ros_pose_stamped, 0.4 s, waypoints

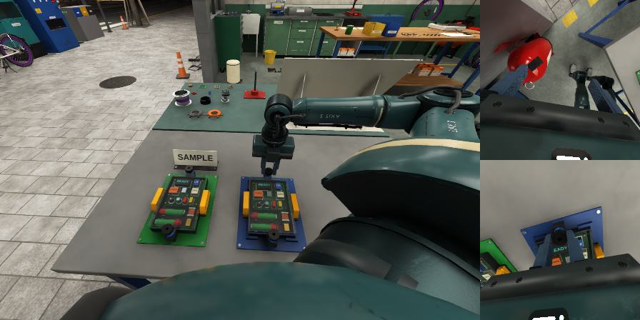R 349 -353 63, 0 0 -100, -68 -73 0, 25. L 421 416 238, 0 0 -100, 0 -100 0, 110. Base. Head -37 44. Camera 94 -49 479, 58 -43 -69, -60 -80 0
right_pose: {position: {x: 0.3487, y: -0.3527, z: 0.0627}, orientation: {x: 0.930, y: -0.367, z: 0.000, w: 0.001}}
right_gripper: {position: 0.0246}
left_pose: {position: {x: 0.4206, y: 0.4162, z: 0.2376}, orientation: {x: 1.000, y: 0.000, z: 0.000, w: 0.000}}
left_gripper: {position: 0.1100}
base: {forward: 0.0000, left: 0.0000, turn_left: 0.000}
head: {pan: -0.640, tilt: 0.768}

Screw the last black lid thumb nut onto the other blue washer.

right_pose: {position: {x: 0.3499, y: -0.3511, z: 0.0597}, orientation: {x: 0.650, y: -0.760, z: 0.000, w: 0.001}}
right_gripper: {position: 0.0003}
left_pose: {position: {x: 0.4213, y: 0.4162, z: 0.2373}, orientation: {x: 1.000, y: 0.000, z: 0.000, w: 0.000}}
